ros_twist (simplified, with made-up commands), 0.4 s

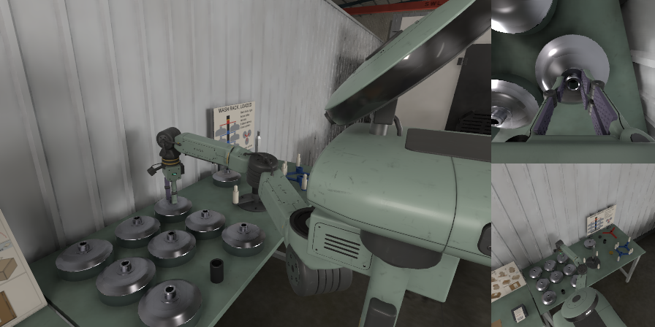R 856 -196 78, 7 -4 -100, 86 -50 8, 28. Base. Camera 120 492 568, 48 -81 -33, -86 -51 2

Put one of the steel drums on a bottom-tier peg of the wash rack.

twist: {linear: {x: -0.043, y: 0.025, z: 0.035}, angular: {x: -0.29, y: -0.49, z: 0.00}}
gripper: {position: 0.015}
cmd_vel: {linear: {x: 0.000, y: 0.000}, angular: {z: 0.000}}
